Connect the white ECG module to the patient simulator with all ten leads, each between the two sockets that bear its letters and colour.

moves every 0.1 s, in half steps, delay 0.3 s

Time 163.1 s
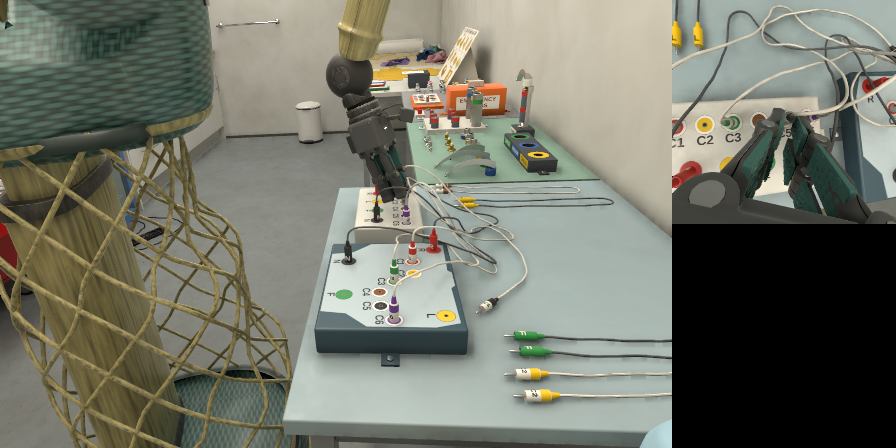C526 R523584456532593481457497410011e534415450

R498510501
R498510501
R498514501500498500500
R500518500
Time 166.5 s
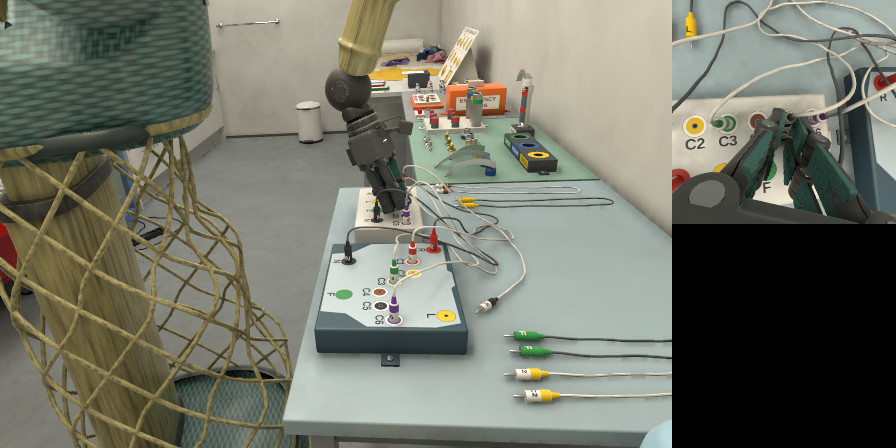C526 R523589456534592481457497410011e537421451

R500500500500500500500
hold
hold
hold
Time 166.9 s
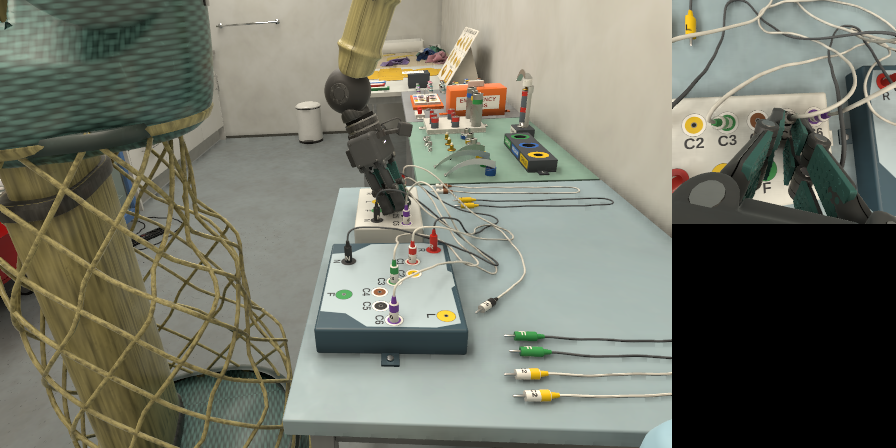C526 R523590456533592482457498410011e537422450

hold
R501500502498500501510
R501500502499500503508
hold
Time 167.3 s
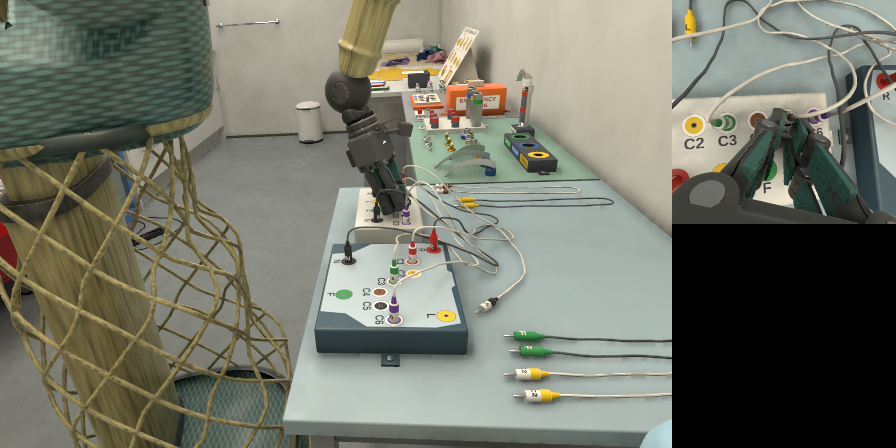C526 R523590456533592481457498410011e537422450

hold
hold
hold
R500490500504500500500
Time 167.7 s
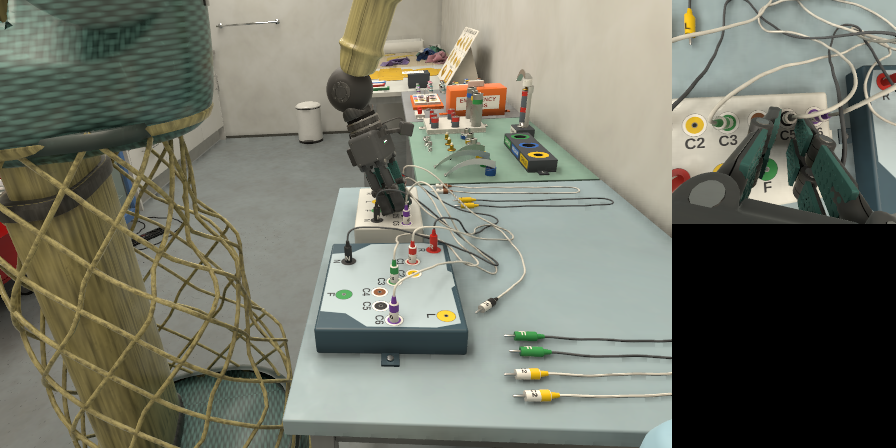C526 R523590457532593481457497410019e537421451

R498480501507500501500
R497482499
R497488499503500501500
hold
R501498502502500499500
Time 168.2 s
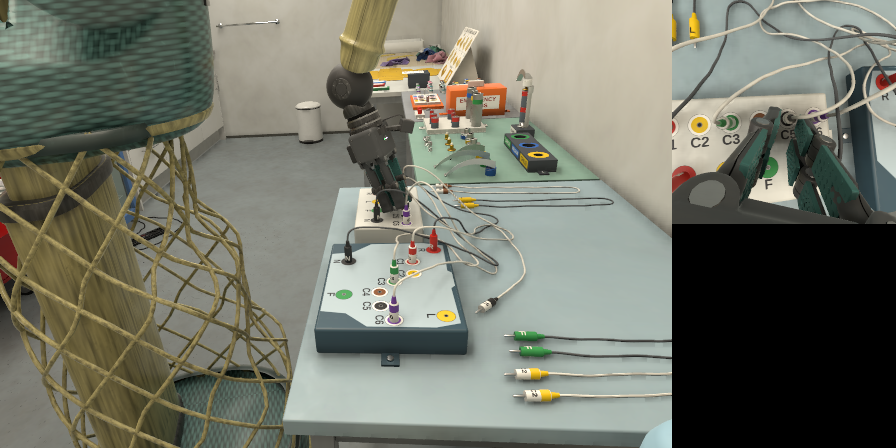C526 R523587457532593484457499410019e537418447

R500500500
hold
R500500500500500500481
hold
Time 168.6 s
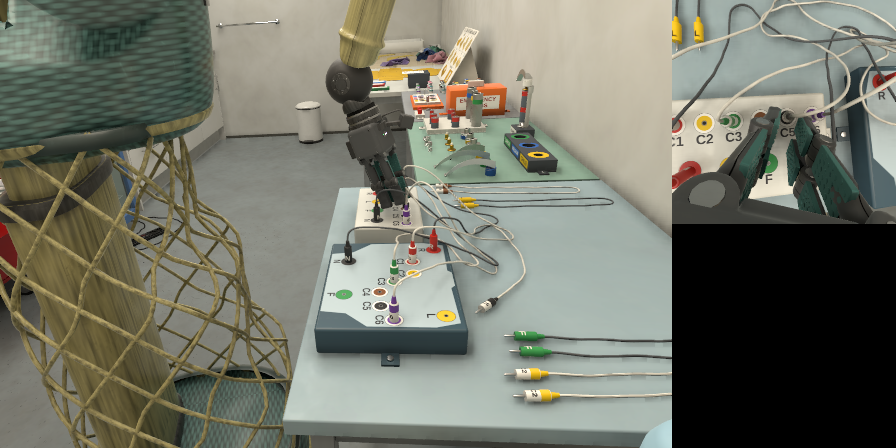C526 R523586457532594485457501410019e537418445

hold
hold
hold
hold
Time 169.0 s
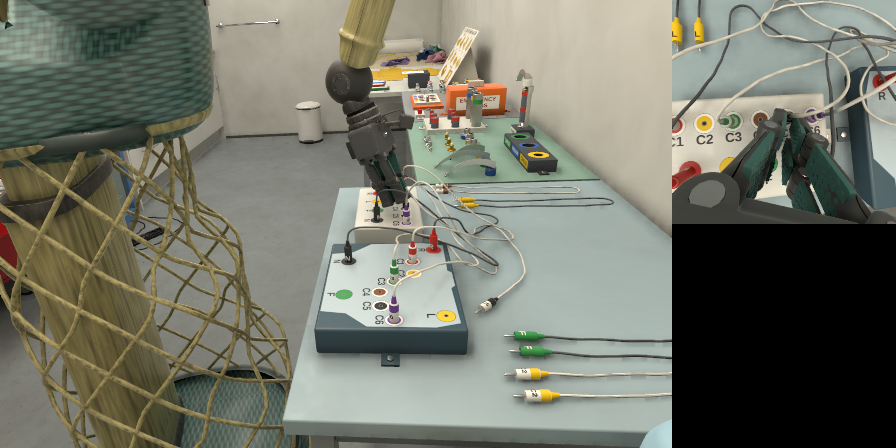C526 R523586457532594485457501410005e537418445

R497504499
R497508499
R497512499
R498514501
R498516501
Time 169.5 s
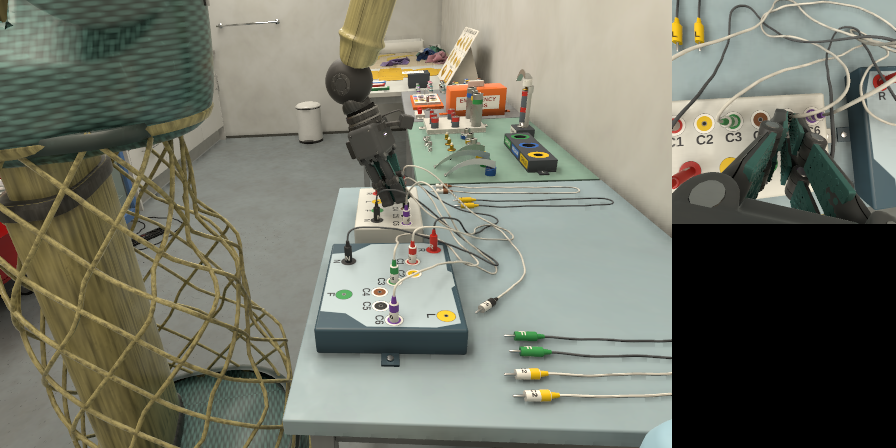C526 R523586456533593485457501410005e537418445

R498518501
R498518501
hold
hold
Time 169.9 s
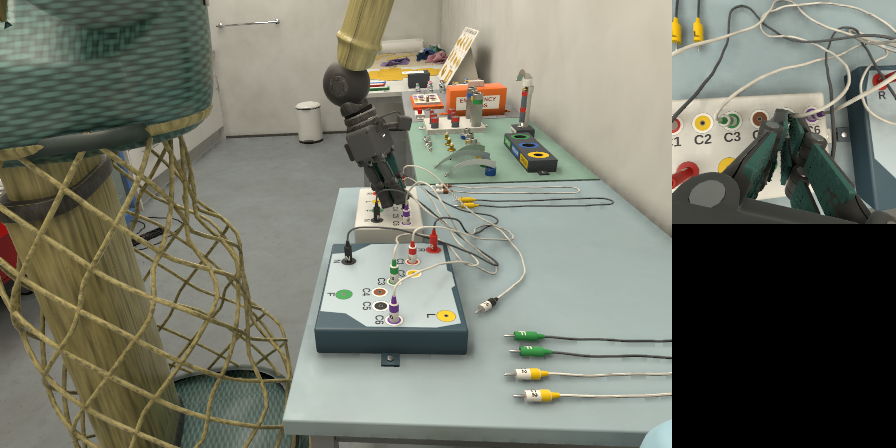C526 R522587456534593485457501410005e537419446

hold
R500514500
R500510500
R500504500
R500500500
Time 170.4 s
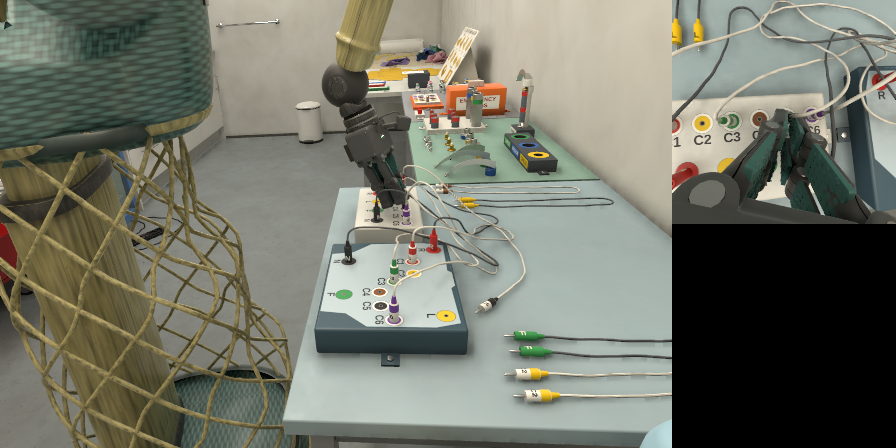C526 R522587456534593485457501410005e537419446

hold
R500500500
hold
hold
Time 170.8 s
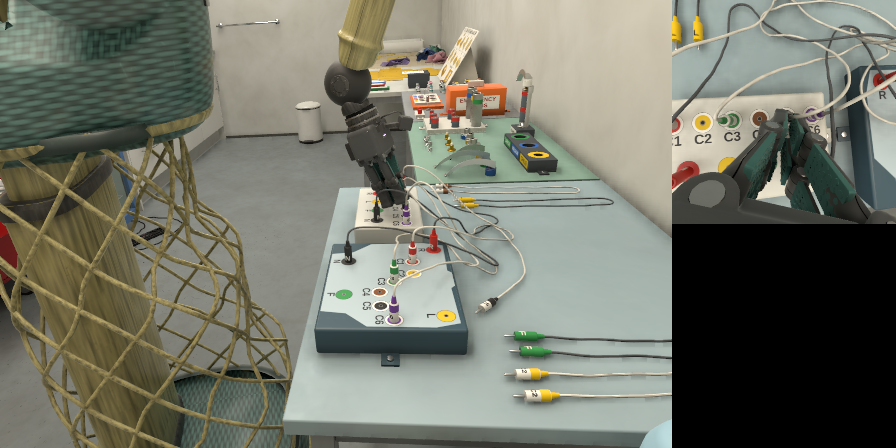C526 R522587456532594485457501410005e537418445

R500500500500500500513
hold
hold
hold
hold
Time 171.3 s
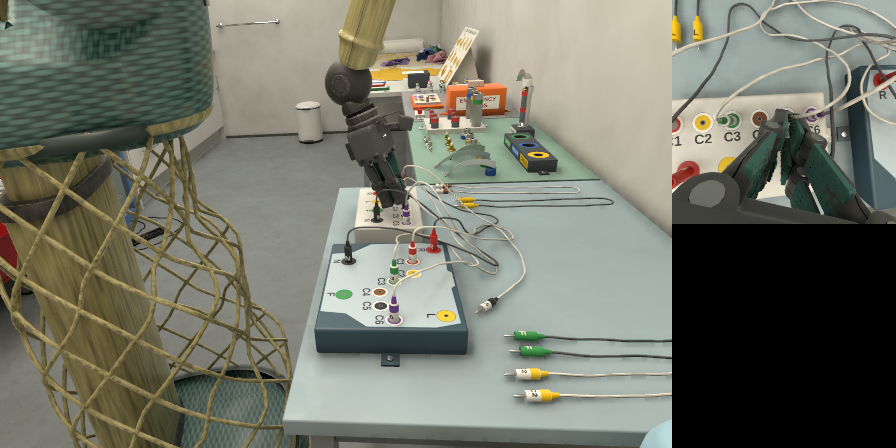C526 R522587456532594486457501410017e537418445

hold
R500484500502496504500
R499464498502492508500
R498440496507488514500
R498424492510486520500
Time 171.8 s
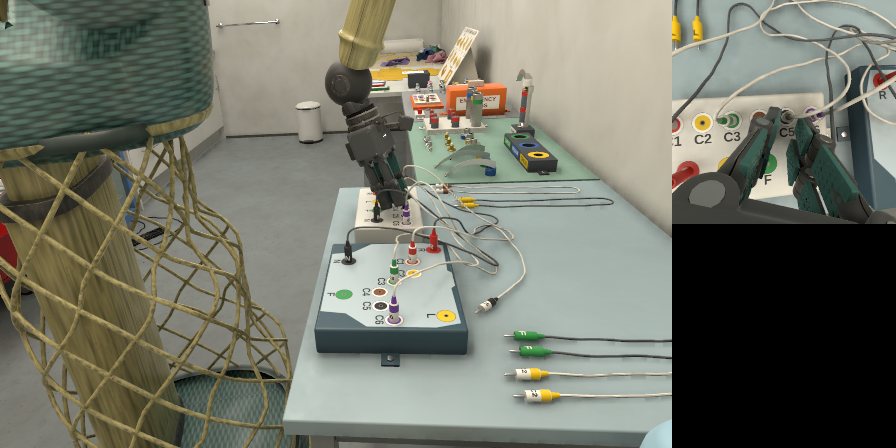C526 R523585456531594486458501409019e537417444

R505422482511482523500
R511428472512480525500
R517448463511478528500
R522468454511478530500
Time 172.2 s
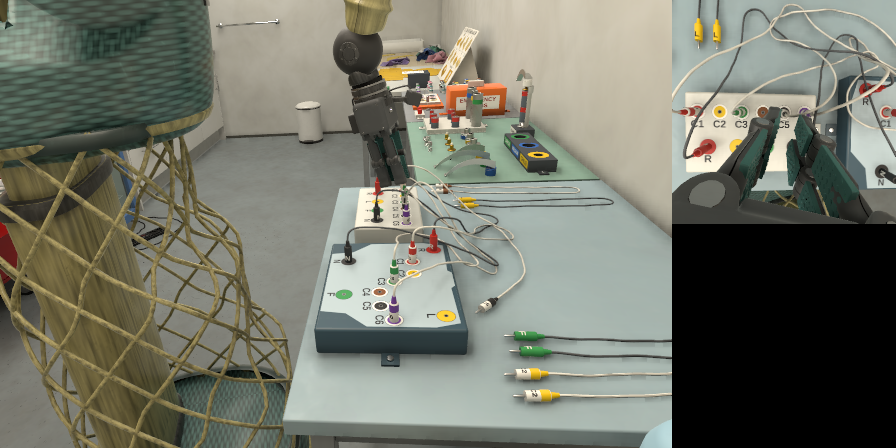C526 R523570454520598495468502405019e529396435

R528486448506480530500
R533496444502480530500
R533500441498480532500
R533502441495480531500
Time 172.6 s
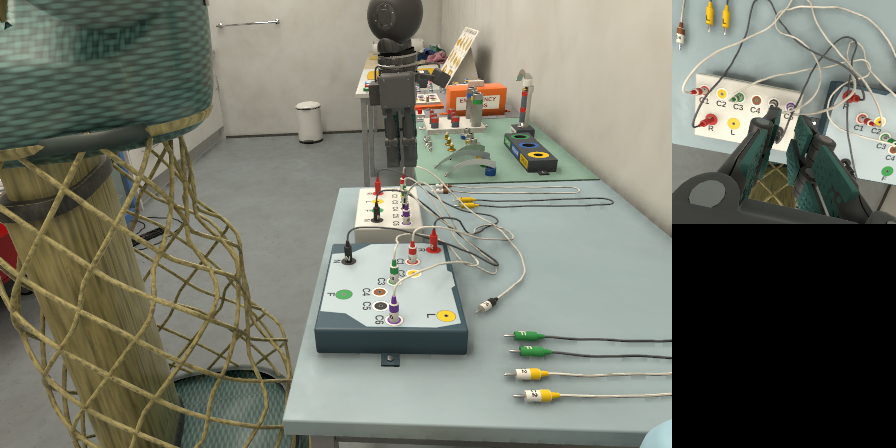C526 R527563445498600505483504402019e521384435

R533506439493480530500
R533506439493480530500e522552540
R533506441493480530500e531552514
R533508441493480530500e535556503
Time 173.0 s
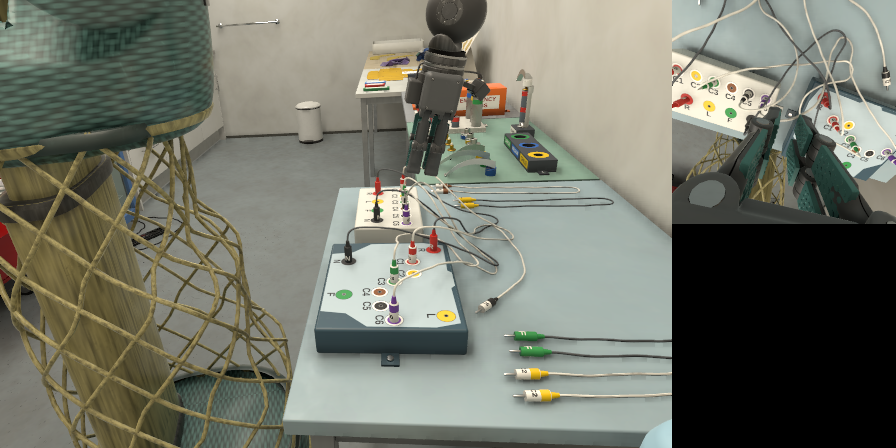C526 R534563431475597501498500400019e521391450

R533508441491478531500e539556488
R534508443491478531500e539556483
R535510445493478530500
R533512446493478530500
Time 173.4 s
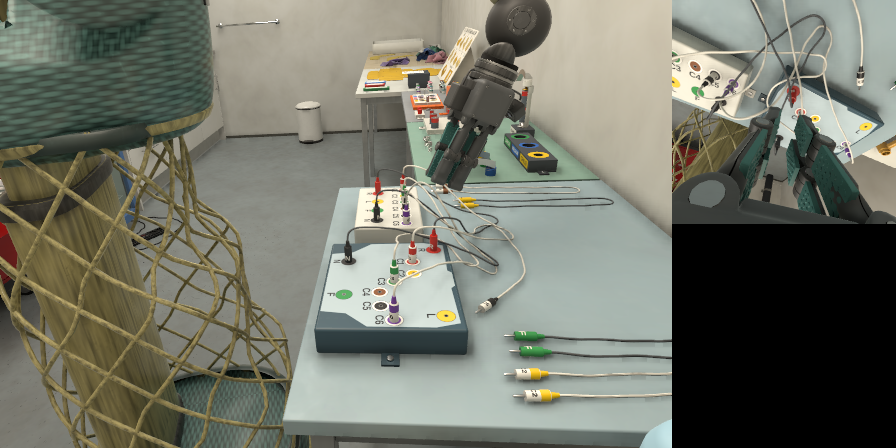C526 R542564418453588490514496401019e528402450

R533514448492476529500
R529520450492476529500
R526528454490476529500
R524538459489476528500
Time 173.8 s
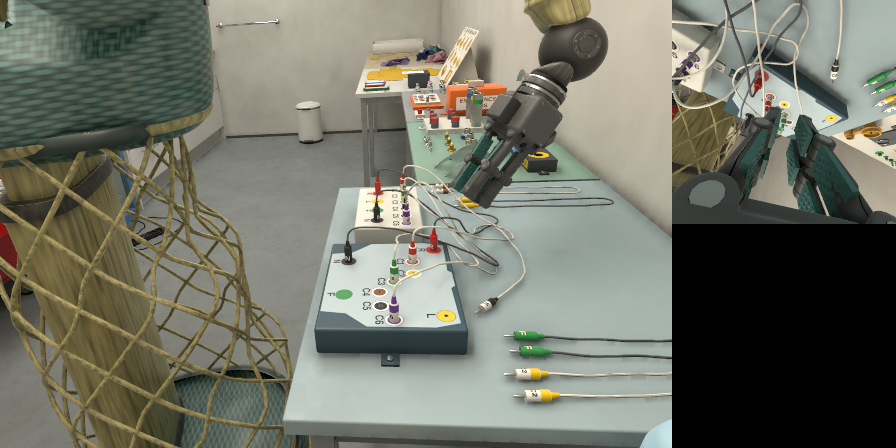C526 R549567406437574476532497405019e536417448

R520550468488476526500
R514558473486478527500
R507568483486478525500
R502572490488480521500
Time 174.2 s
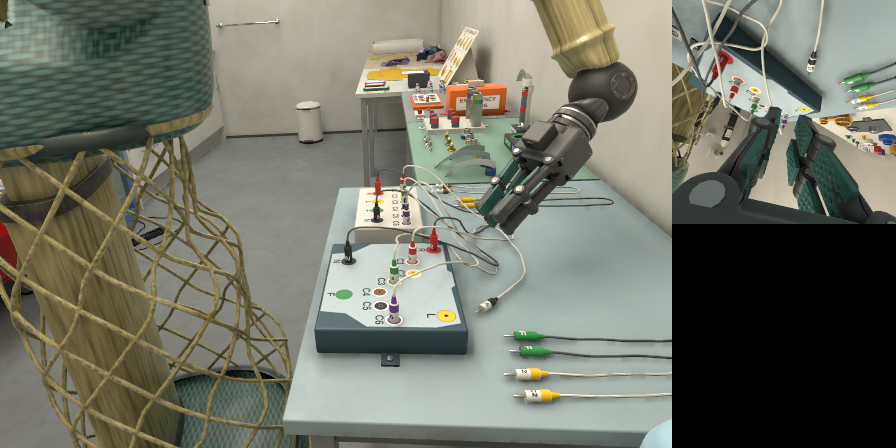C526 R555575396428557460548499412019e542437449

R498564496490484516500
R496550500492488511500e501568506
R496534500495492507500e503540492
R497518499497496504500e504520489
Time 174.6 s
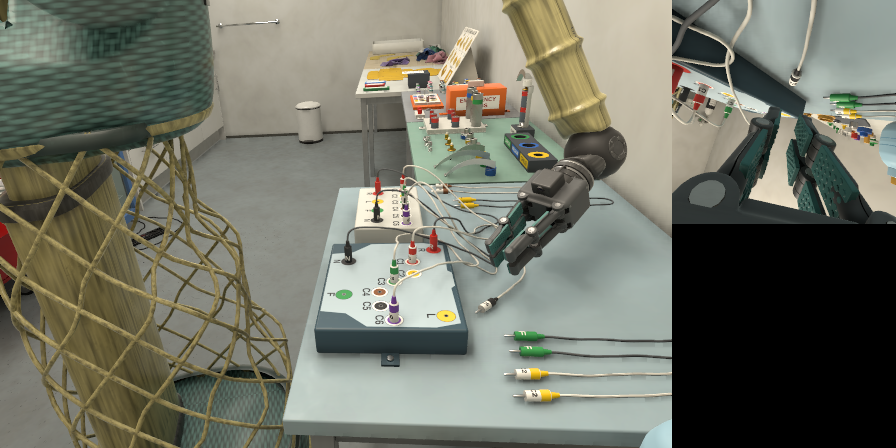C526 R556589393427540445560500420019e544461452

R499508498e505510488
R500502500
R498500501500500500500
hold
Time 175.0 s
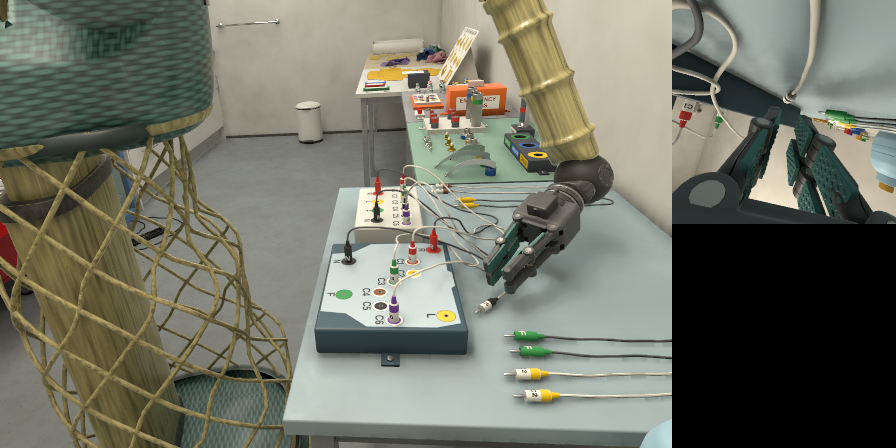C526 R556594393427536441563500422019e544467450

hold
R489506496500502500500
R480516492500504500500
R480524492500504500500
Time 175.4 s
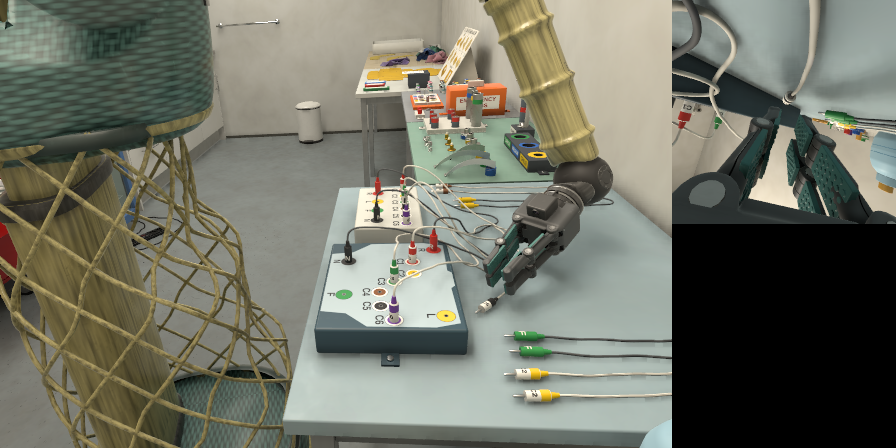C526 R555594393427536441563500422019e545467450

R487528495
R493520499
R498510501
R500502500
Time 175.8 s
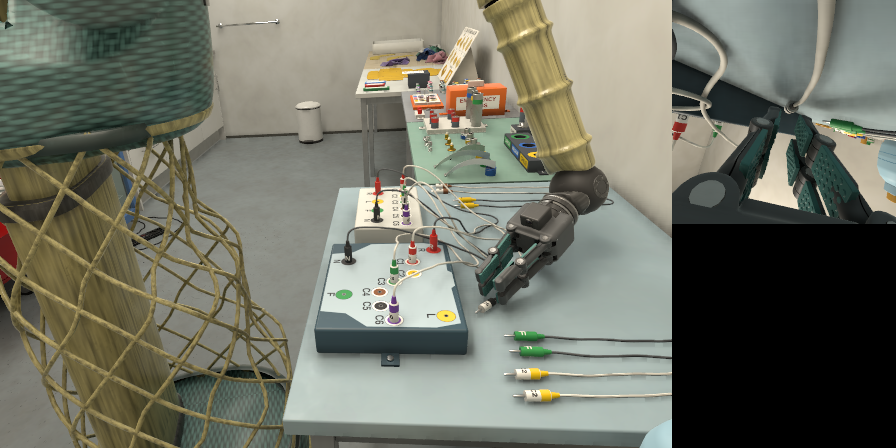C526 R552599391426535443561500421019e545470449

hold
hold
R500502500500500500491
R500500500500500500490
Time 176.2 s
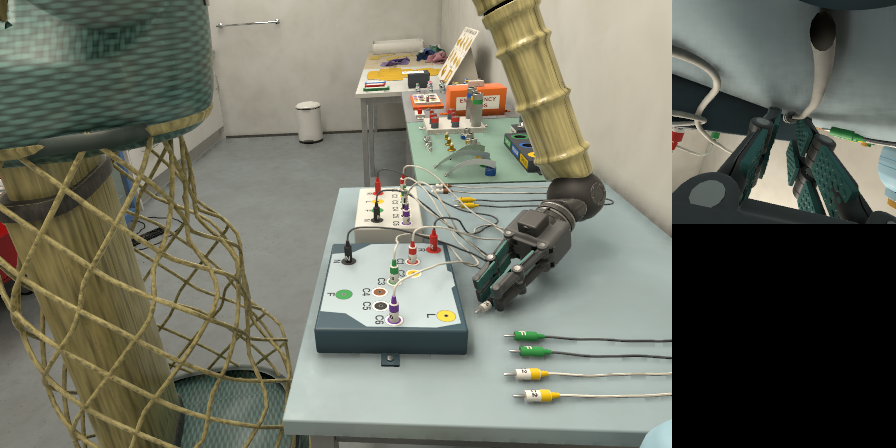C526 R552600392426535443561500421019e545471448

R500500500500500500485
hold
hold
hold
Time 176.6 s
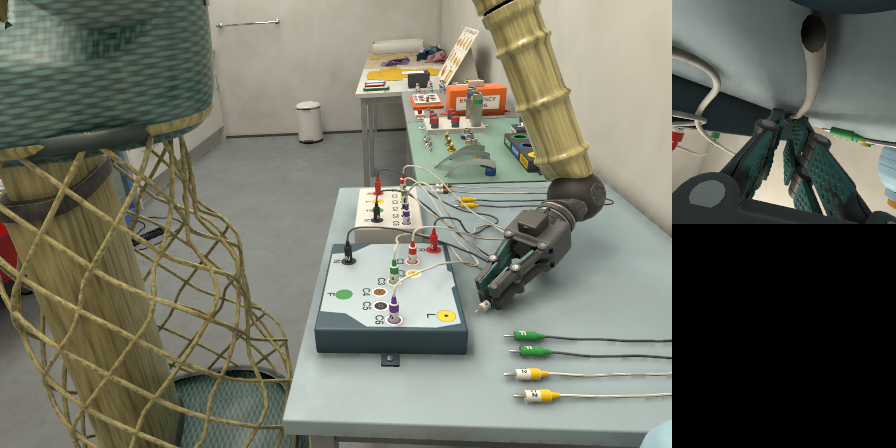C526 R552600392426535443561500421011e545471448

R497492499
R497476499
R497454499505500493500
R497436499513500485500
R494422496518498478500
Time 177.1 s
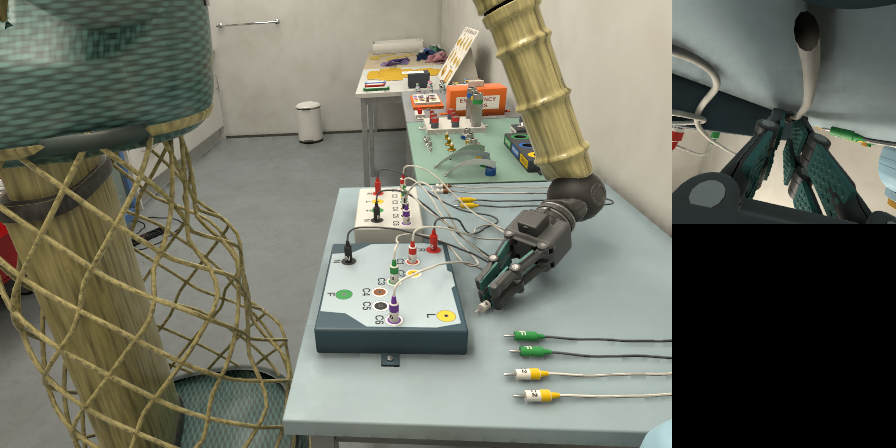C526 R551599391426535443561500421011e545469449

R493418495521498474500
R492416493522498472500
R490418494522498472500
R487424491524498472500
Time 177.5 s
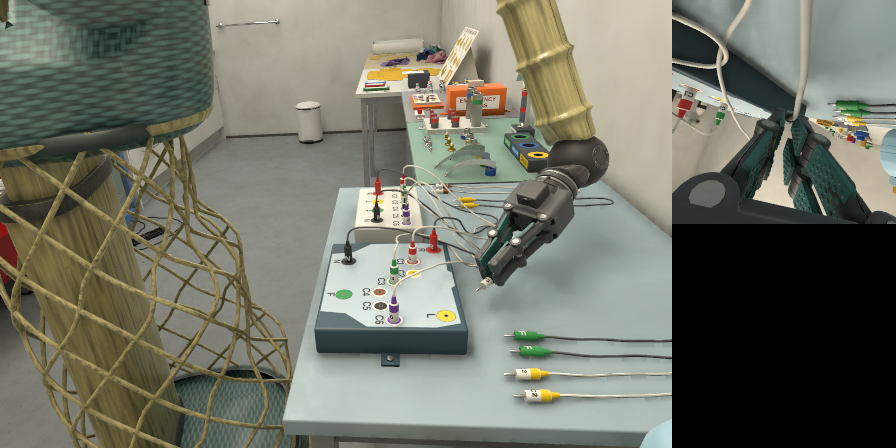C526 R551584391432550446562501422011e543443449

R479432490524498472500
R471444487524498472500
R465456484523498473500
R457468481523498473500
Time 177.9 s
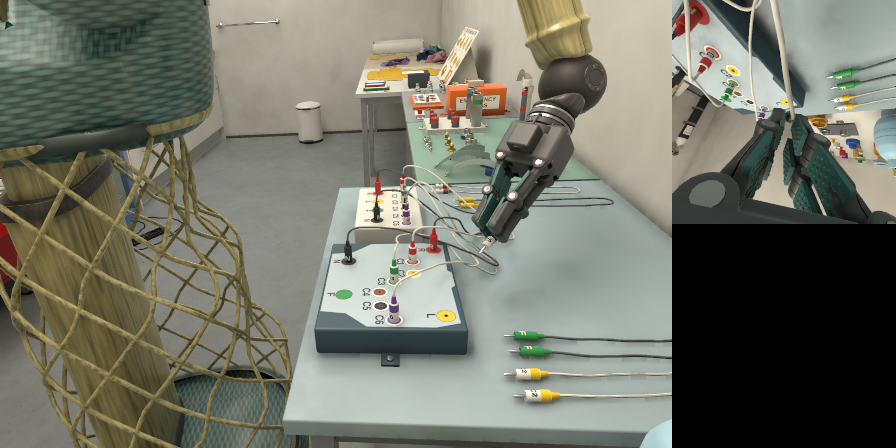C526 R548567389447572456564500423011e536412442

R450478480524498472500
R444486476524498472500
R438494475524498472500
R434502475525496474500
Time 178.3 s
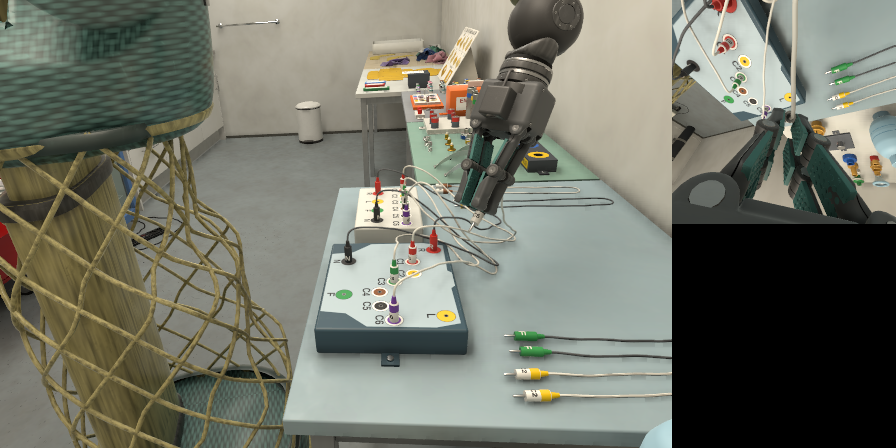C526 R540559386465588469565500424011e528392427

R432506475525496474500
R435514476524496472500
R438522479524498472500
R444536485525498474500
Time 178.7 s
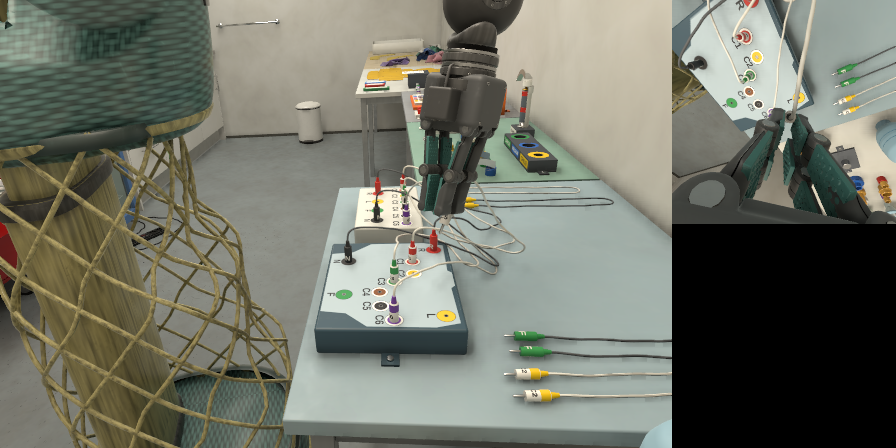C526 R526558380485598487567500426011e521382401

R451550491525496474500e495560349
R457562494523498475500e504582362
R467568501522498478500e503598365
R475566503519498480500e498598378
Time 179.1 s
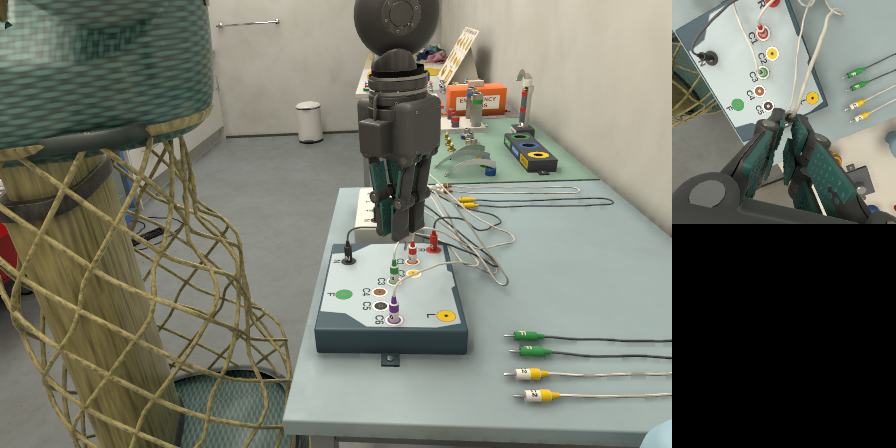C526 R513564376505600505569500427011e518388367

R481556503516498483500e491588400
R487540502512498488500e487564428
R493522504e488540457
R496510504504500498500e495518480
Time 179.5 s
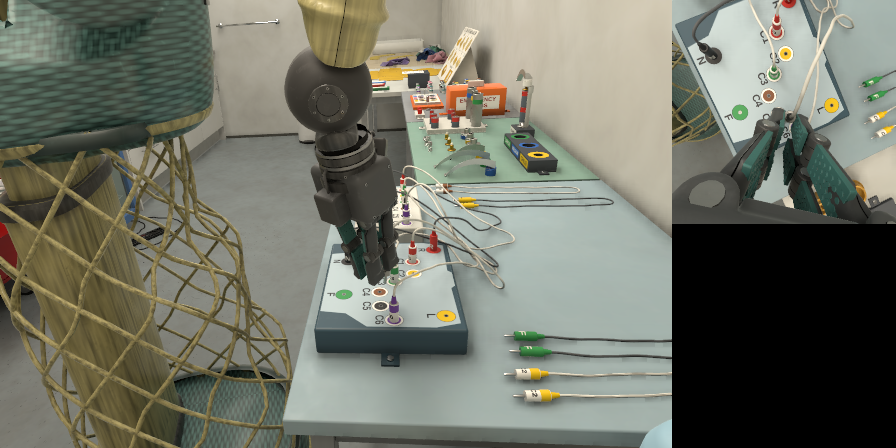C526 R506579377521595521570500428011e518409342

R499502503502500499500e500506496
Re499502498
hold
hold
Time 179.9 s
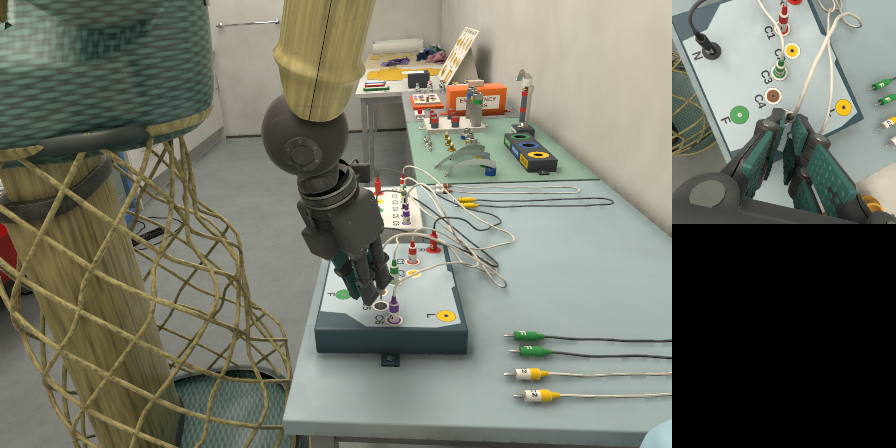C526 R505583377525593526570501429011e516414336

R498502501
R498506501
R498510501
R498510501
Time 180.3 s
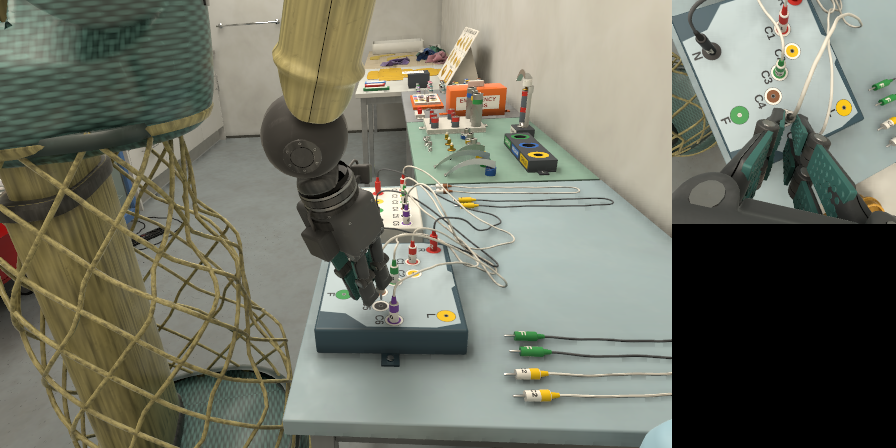C526 R505583377525593526570500429011e516414335

R501510502
R501510502
R500510500
R500510500
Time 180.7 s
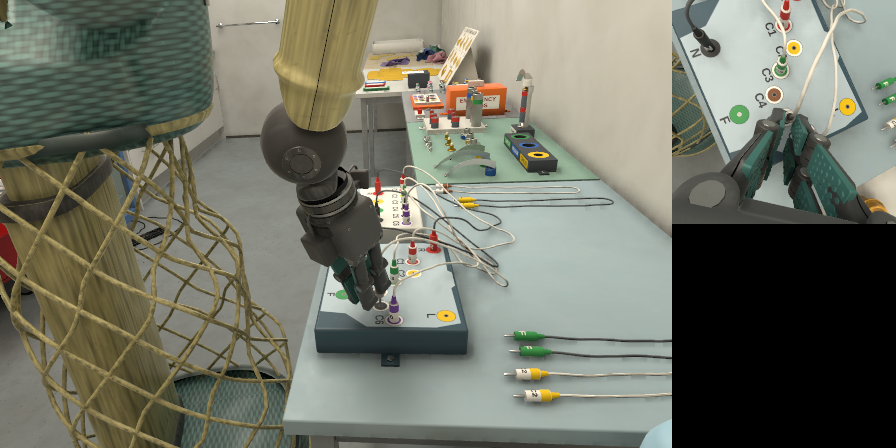C526 R505585377525593526570500429011e518417335

R499512498
R499514498
R499514498
R499514498
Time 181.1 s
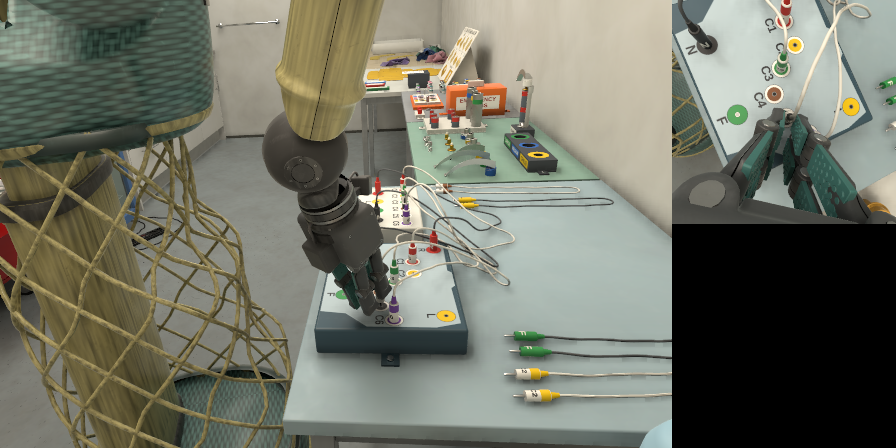C526 R505587377526593526570500429011e518420334

R501518497
R501518497
R499518498
R499520498
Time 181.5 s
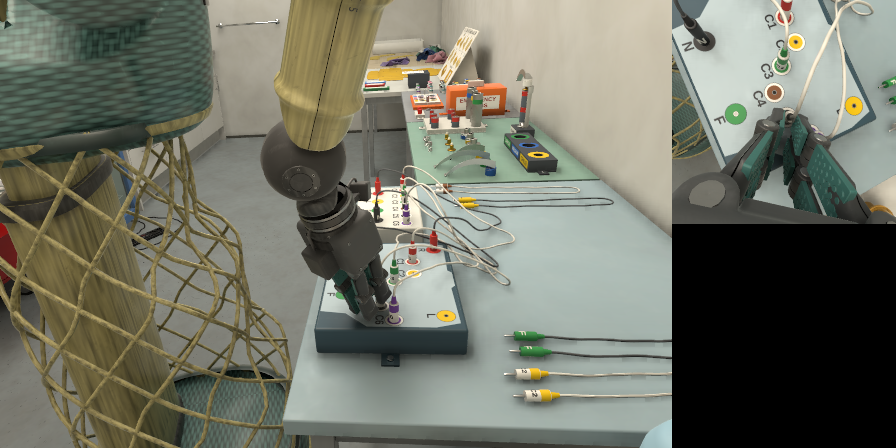C526 R505589376526593526570500429011e518422333

R502500499500500500500
R499500498498500501500
R499500498498500501500
hold
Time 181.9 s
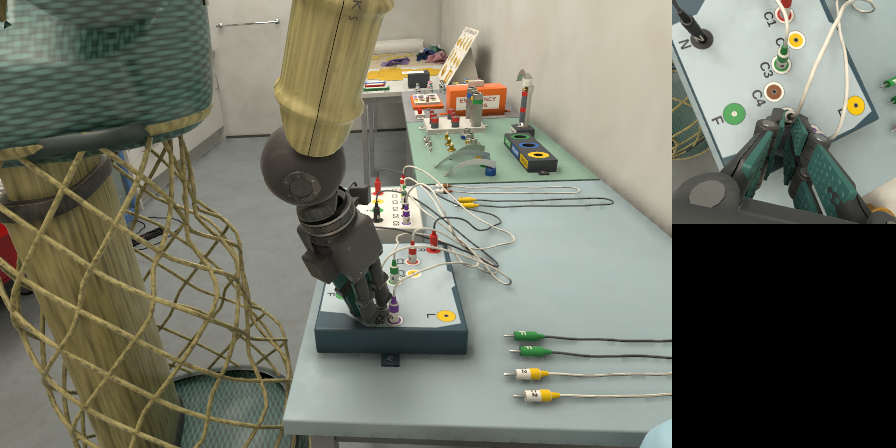C526 R505590376526593527570500429011e518423332

hold
hold
R499500498498500501510
R499500498496500502508
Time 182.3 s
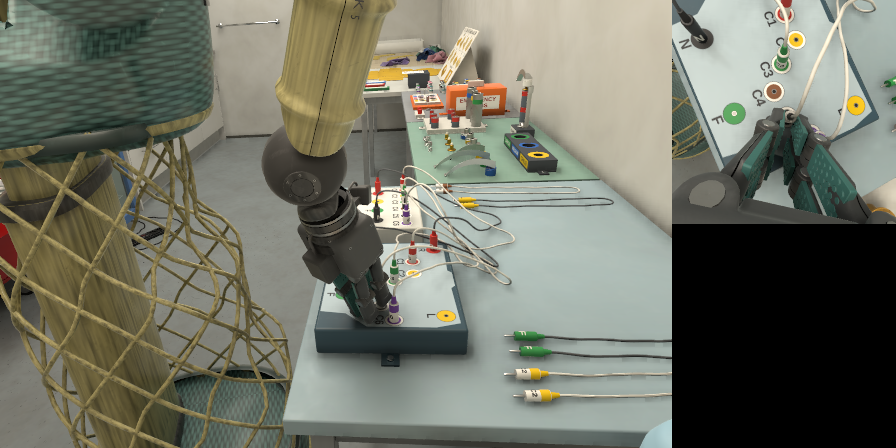C526 R505590376526593527570500429011e518422333

hold
hold
hold
R503490501499502503500
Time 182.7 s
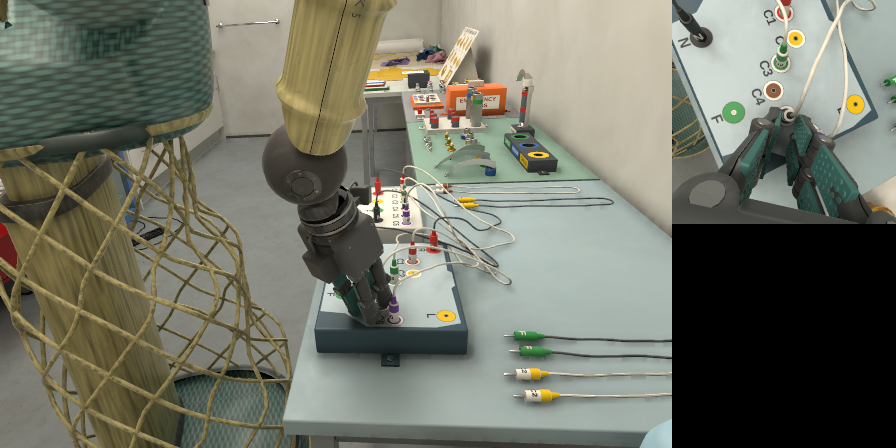C526 R505590376526593526570500429019e520422335

R506472499496504506500
R513448498491506509500
R517426498488508512500
R523412497487512520500
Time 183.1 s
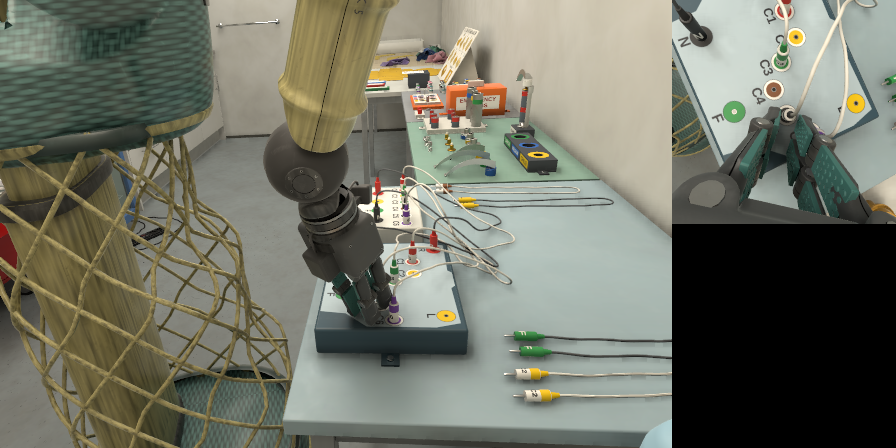C526 R505588376524594525570501428019e520418338

R530408494486514525500
R539426488486514529500
R545450482487516533500
R548474481487516533500
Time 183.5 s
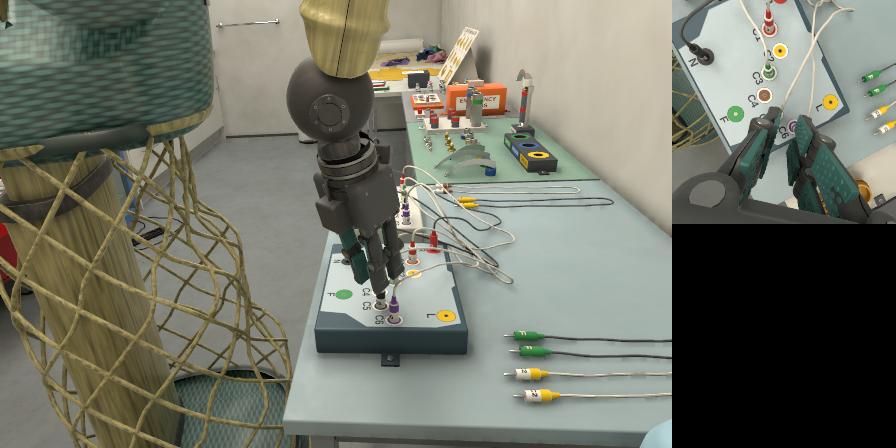C526 R510572375514598515564503423019e516393355

R551490477487516533500
R552500479487516533500
R552502479487516533500
R552504479486516531500
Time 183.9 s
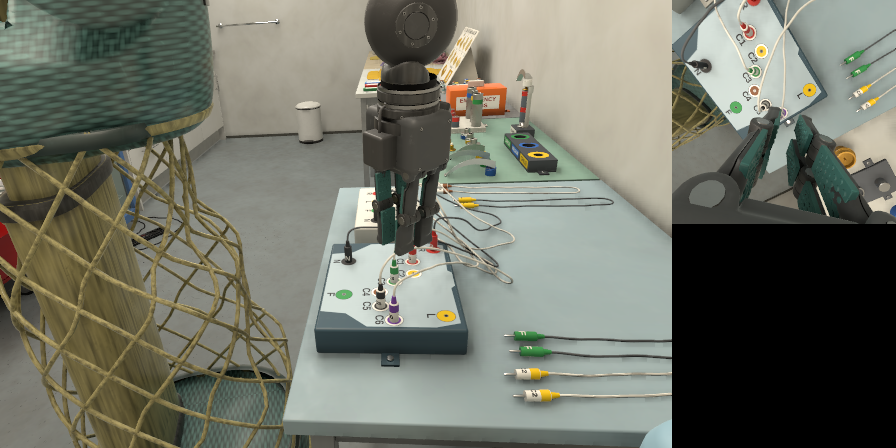C526 R519563371492600505554509416019e515385367

R553508476486516531500
R553508476486514531500
R554508478486514529500
R552508479486516529500
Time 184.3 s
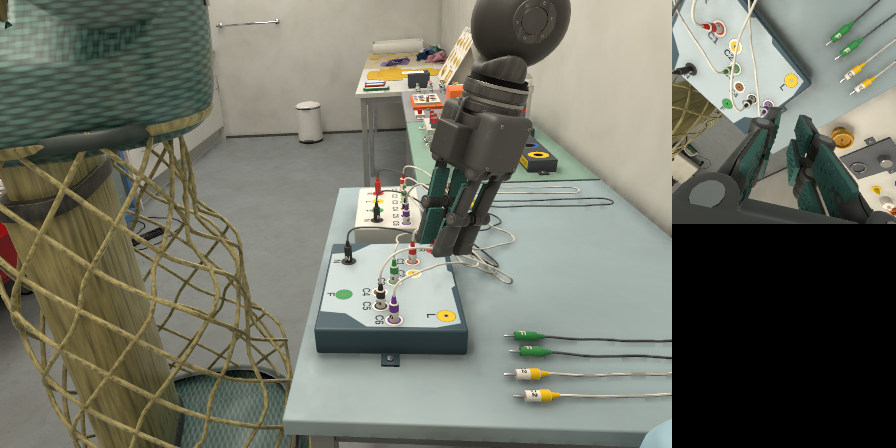C526 R531563366468595498540512409019e524392376

R552508479484516530500
R552512479485514532500
R550518480486514531500
R544526481488514530500
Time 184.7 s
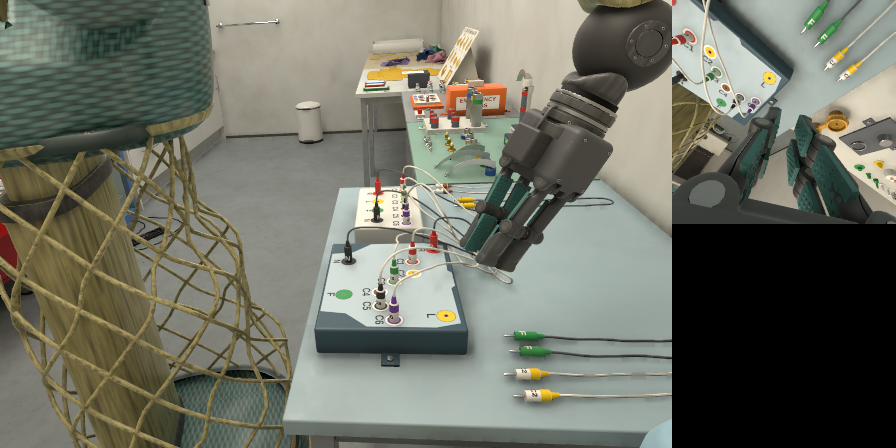C526 R542565361446584494526510404019e535406384

R539534481489514532500
R532546484489514532500
R525556488491514531500
R515566490494514532500
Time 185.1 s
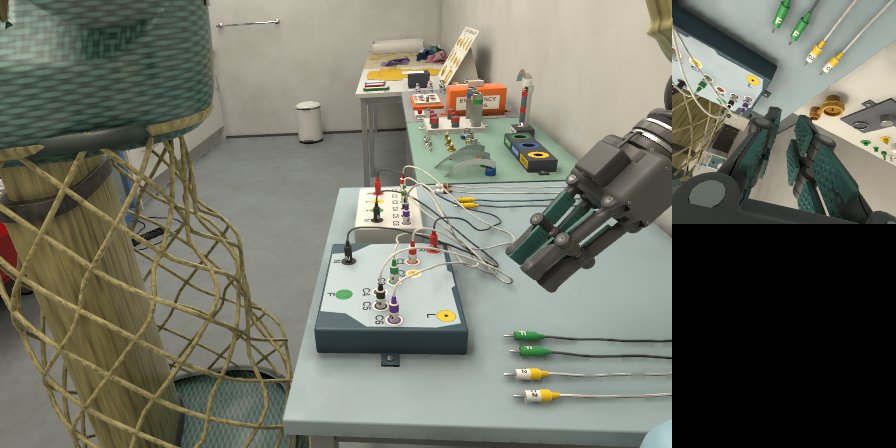C526 R553569356427568493514505401019e544428388

R507572492496514529500
R499568494498512523500
R495556498500508518500
R494540501499506512500
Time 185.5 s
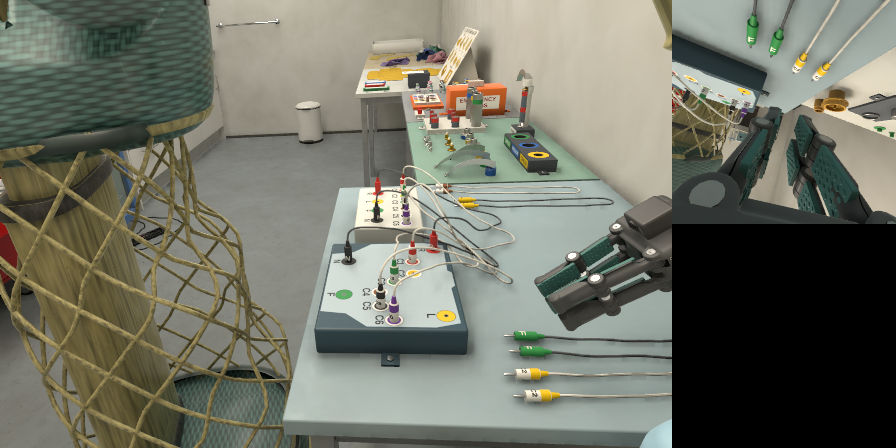C526 R558582353412547498503501400019e549458386

R496522500499504507500
R497510499
hold
hold
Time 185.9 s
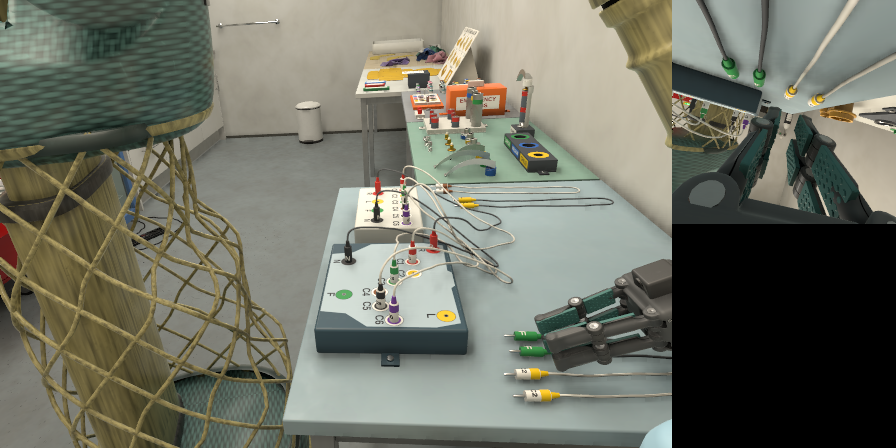C526 R558593353407536503496500400019e548475384

hold
R489506505
R479514508
R481522507
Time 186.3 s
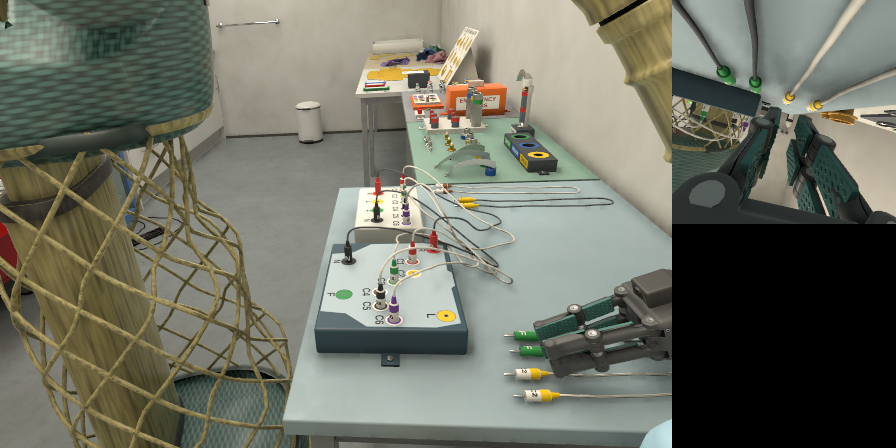C526 R558594352407535504496500400019e548476384

R487526506
R493520504
R498508501
hold
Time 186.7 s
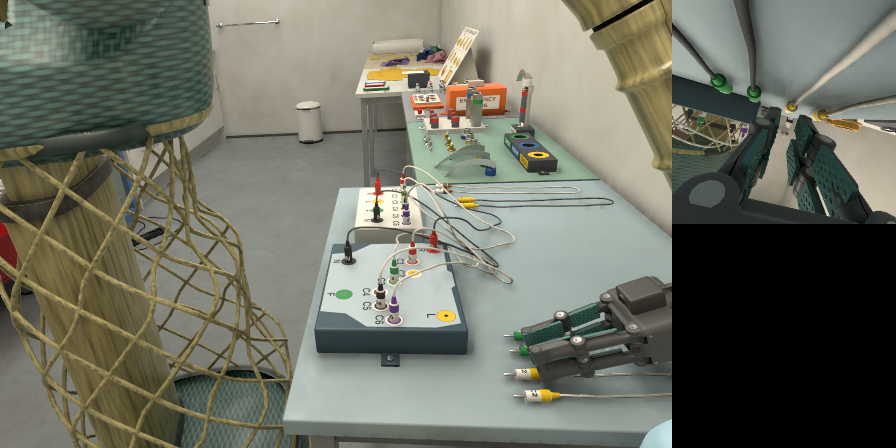C526 R554599354406535504496500400019e548478385

hold
R501500502500500500481
hold
hold
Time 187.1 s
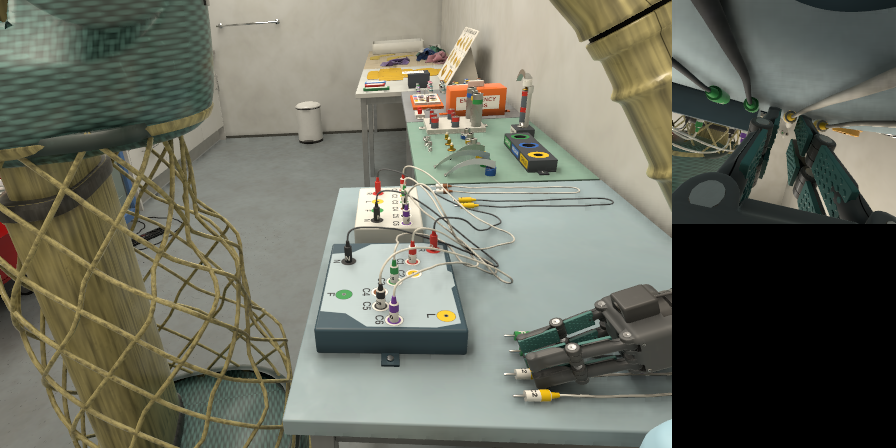C526 R554600354407535504496500400019e548479385

R498500501
R498490501
R498474501499502498500
R498454501498502492500
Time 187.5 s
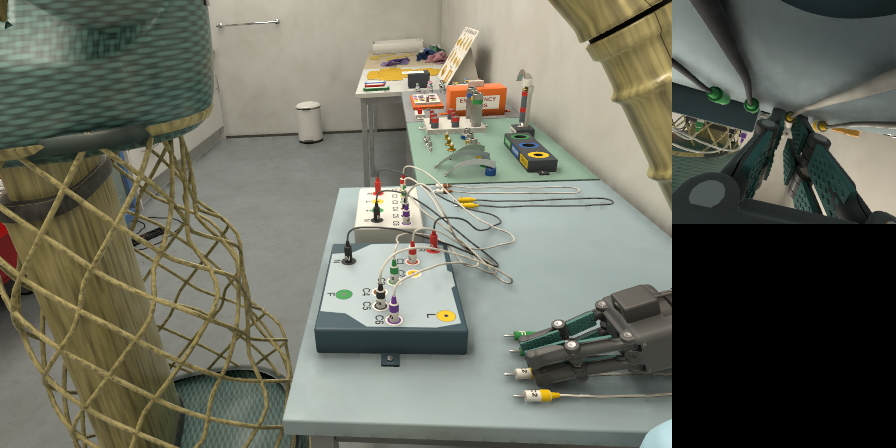C526 R554600354406535504496500400011e548480385

R494434501497504481500
R492422502497508472500
R489418501497508466500e488346495
R489416501496508464500
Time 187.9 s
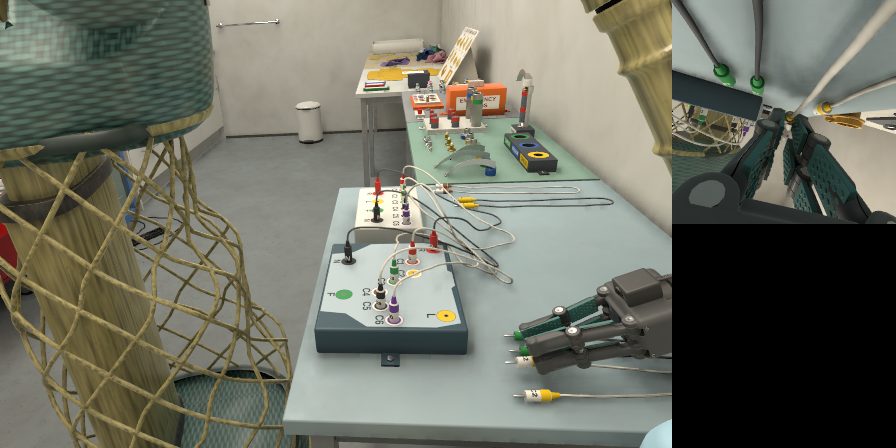C526 R554591354409541505494499400011e549465384

R490416503496510464500
R486420507496510464500
R482428513494508465500
R477438525494508465500
